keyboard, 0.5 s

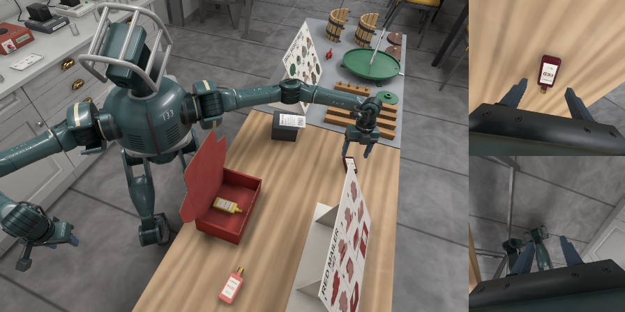R -496 803 359, -3 98 18, -99 -1 -13, 50. L 482 846 752, -1 98 -18, 100 0 -7, 75. Base. Camera 1706, 0 75 66, 100 0 0

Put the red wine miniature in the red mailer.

L> d3 r1 w2
